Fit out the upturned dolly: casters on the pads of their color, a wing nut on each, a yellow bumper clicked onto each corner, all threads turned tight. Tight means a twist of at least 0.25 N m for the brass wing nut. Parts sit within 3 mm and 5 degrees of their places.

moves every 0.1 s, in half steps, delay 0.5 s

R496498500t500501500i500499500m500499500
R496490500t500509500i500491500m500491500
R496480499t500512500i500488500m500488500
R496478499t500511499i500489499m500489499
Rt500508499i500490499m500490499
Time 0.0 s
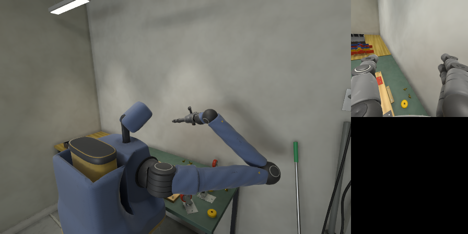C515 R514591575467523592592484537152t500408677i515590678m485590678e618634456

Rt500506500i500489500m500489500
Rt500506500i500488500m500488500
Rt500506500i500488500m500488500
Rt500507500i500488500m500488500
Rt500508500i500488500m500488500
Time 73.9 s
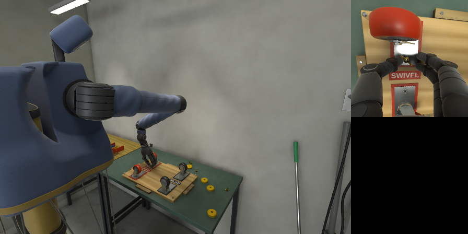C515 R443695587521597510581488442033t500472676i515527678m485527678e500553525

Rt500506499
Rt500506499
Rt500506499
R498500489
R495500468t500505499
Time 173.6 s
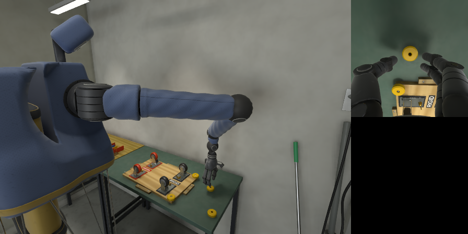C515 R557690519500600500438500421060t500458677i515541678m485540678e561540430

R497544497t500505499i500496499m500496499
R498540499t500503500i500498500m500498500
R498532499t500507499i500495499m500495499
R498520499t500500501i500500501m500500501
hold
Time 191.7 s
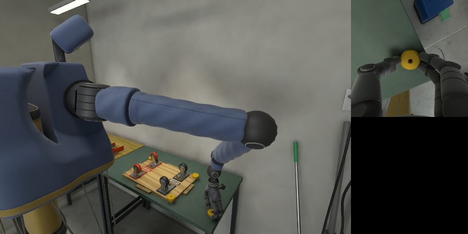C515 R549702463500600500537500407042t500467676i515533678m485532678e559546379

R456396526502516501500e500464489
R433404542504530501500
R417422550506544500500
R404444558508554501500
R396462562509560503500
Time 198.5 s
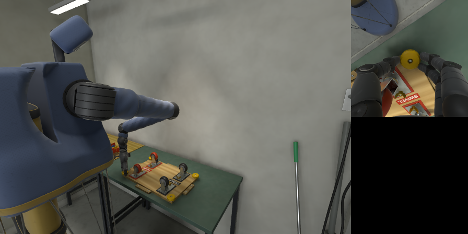C515 R393697560499600500464499593048t500465676i515536678m485534678e487565530

R502366490553500524500e623462420
R502366490555500525500t500498500e617478409
R500376494547500522500e598488413
R499394497534500517500e576490428
R496438500520500510500
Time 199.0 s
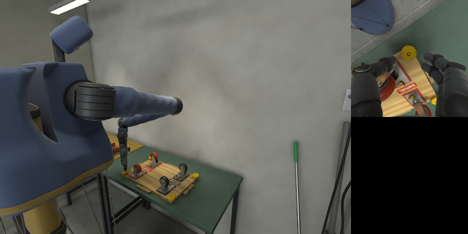C515 R394678560493599515464484592074t500451676i515548678m485547678e502553524

R496476500
hold
hold
hold
R496498499
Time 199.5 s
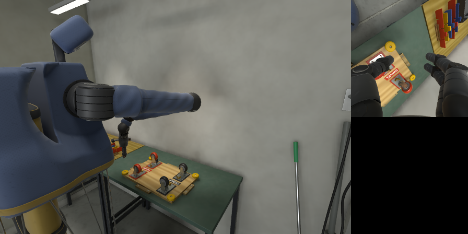C515 R394646559476583551471444578079t500448677i515550678m485550678e522547508

hold
hold
hold
hold
hold
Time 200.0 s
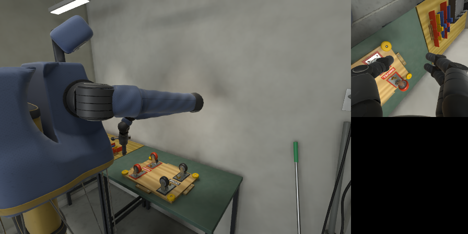C515 R394645559475582552472442577079t500448677i515550678m485550678e523548507

hold
hold
hold
hold
hold
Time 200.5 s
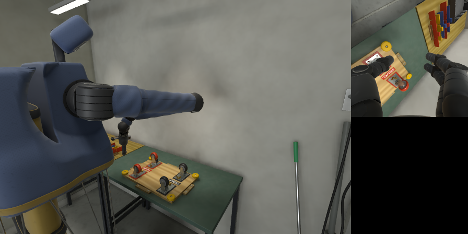C515 R394645559475582552472442576079t500448677i515550678m485550678e523548507

hold
hold
hold
hold
hold
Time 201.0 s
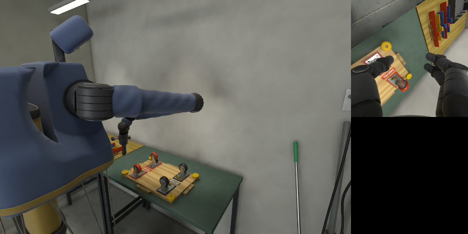C515 R394645559475581552472442576079t500448677i515550678m485550678e523548507

done
